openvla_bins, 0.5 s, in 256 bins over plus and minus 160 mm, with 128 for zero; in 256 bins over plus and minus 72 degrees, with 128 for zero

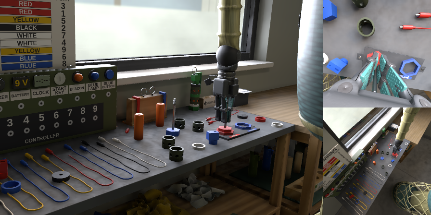R 230 36 1357, -4 97 24, 77 -12 62, 7. Base. Camera 423, 5 -97 -24

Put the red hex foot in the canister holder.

128 124 127 128 128 128 0 128 128 128
